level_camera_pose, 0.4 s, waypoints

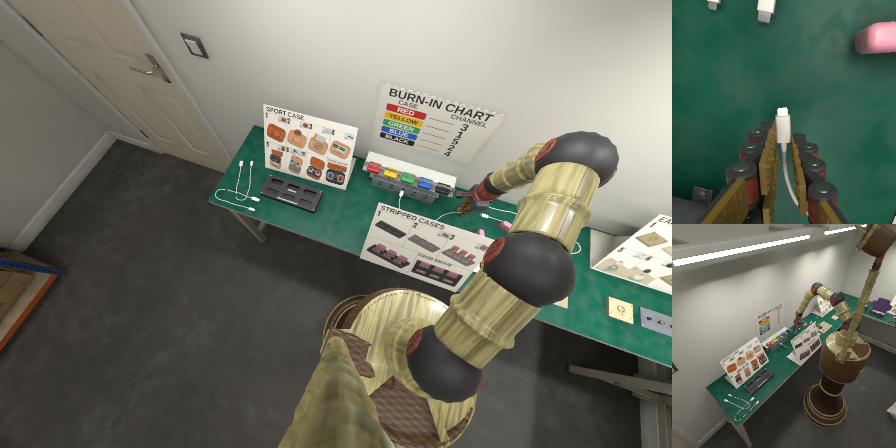R 550 1028 451, 4 100 6, -7 7 -100, 11. Base. Camera 1094, 0 93 36, 100 0 0
R638757363504600506493507400011 B500500500

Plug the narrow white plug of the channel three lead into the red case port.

R603743368511595529526525407000
